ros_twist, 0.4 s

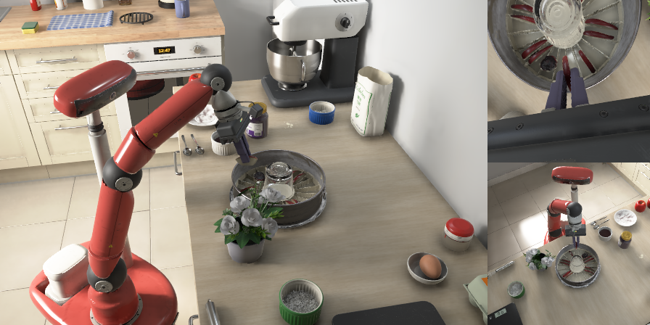R 374 291 1018, 32 10 -94, 31 -95 0, 8. Camera 952 -533 1706, -47 67 -58, 82 57 -1

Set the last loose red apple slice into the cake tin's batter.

twist: {linear: {x: 0.005, y: 0.000, z: -0.048}, angular: {x: -0.04, y: 0.17, z: 0.00}}
gripper: {position: 0.007}
